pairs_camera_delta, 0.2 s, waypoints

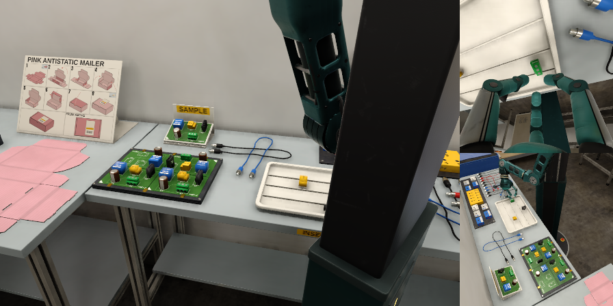R 382 81 799, -13 94 31, 45 33 -83, 31, tips 0 -24 152, 20 12 152, -20 12 153. Base. Camera 534, -1 -87 -49

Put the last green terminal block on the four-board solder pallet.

position x=+2 y=+8 z=+3 rotation rx=-0.7 ry=-0.3 rz=-0.1 grip=+1 thumb thumb_x=+0 thumb_y=+0 thumb_z=+1 index index_x=+0 index_y=+0 index_z=+0 middle middle_x=+0 middle_y=+0 middle_z=+0 | base forward=+0 left=+0 turn_left=+0.0
